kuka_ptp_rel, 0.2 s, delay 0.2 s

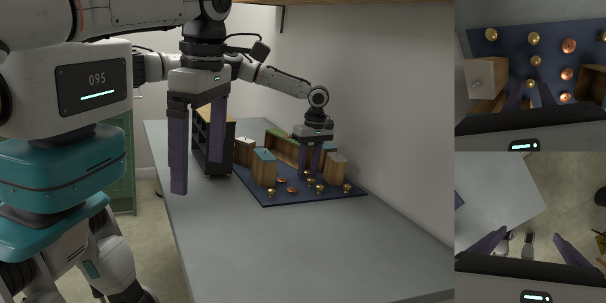R joints 117 28 -94 95 -65 97 -111, 430 -97 261, 0 0 -100, 0 -100 0, 128. L joints 95 53 -116 51 107 -75 128, 540 520 27, 0 0 -100, -73 -69 0, 37. Torso joints 324. Base. Camera 650 -578 497, -32 88 -36, 93 36 6

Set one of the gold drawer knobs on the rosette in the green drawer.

L: PTP_REL {A1 0.10, A2 0.18, A3 -0.07, A4 0.48, A5 -0.25, A6 0.27, A7 0.32}
L: GRIP(12.1)
